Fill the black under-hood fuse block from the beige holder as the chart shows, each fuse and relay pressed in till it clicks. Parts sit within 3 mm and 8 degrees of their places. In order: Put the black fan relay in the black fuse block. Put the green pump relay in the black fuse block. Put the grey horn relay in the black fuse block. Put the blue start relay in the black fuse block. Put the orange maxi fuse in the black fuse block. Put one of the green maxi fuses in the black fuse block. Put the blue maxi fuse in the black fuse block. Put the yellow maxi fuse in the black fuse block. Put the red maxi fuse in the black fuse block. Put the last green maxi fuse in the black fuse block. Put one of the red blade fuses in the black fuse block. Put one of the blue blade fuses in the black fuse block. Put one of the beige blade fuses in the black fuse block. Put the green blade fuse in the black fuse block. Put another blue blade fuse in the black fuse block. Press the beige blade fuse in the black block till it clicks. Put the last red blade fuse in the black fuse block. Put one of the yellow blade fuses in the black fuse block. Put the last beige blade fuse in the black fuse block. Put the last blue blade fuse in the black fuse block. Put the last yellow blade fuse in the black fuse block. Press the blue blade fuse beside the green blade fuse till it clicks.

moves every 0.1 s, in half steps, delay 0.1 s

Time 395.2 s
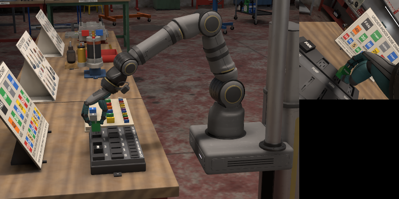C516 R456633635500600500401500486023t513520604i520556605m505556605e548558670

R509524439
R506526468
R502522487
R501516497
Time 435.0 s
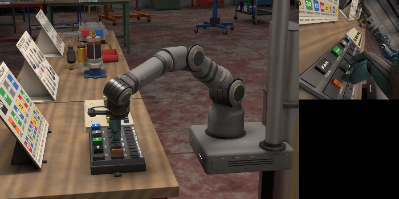C516 R473639614500600501496499600020t512523604i521555605m504556605e531581641

R482496650499496498500
R481498652t500501500
R480498655500496500500
R480498655
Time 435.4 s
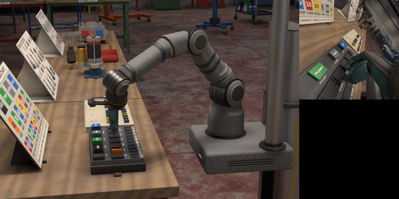C516 R471638636500600501494499600018t512524604i520555605m505555605e535569652

R480498655500496500500
R480498655500496500500
R479500653500496500500
R479500653500496500500
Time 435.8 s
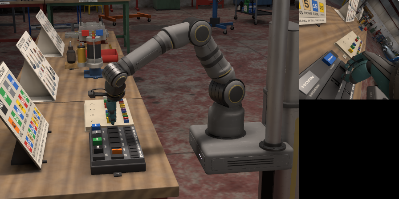C516 R468638659500600500492500600018t513524604i520555605m505555605e539563662

R479500653500496500500
R480498655
R480498655500496500500
R481500652
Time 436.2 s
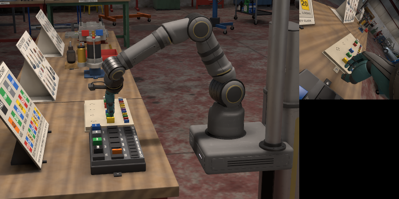C516 R465638682500600500490500599018t513524604i520555605m505555605e541561669

R481510648500496500500
R483524635500496500500
R486540607
R491552573
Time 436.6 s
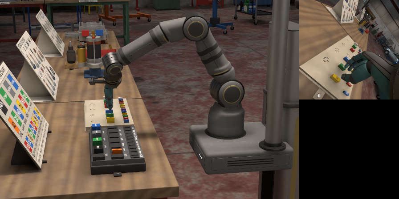C516 R462640704501600500488500599018t513524604i520555605m505555605e539561674

R495552539501498502500
R499544519
R499530507
R499518503
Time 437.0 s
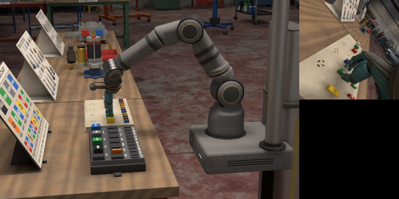C516 R461648711500600500487500599018t513524604i520555605m505555605e535563675

hold
hold
hold
hold
hold
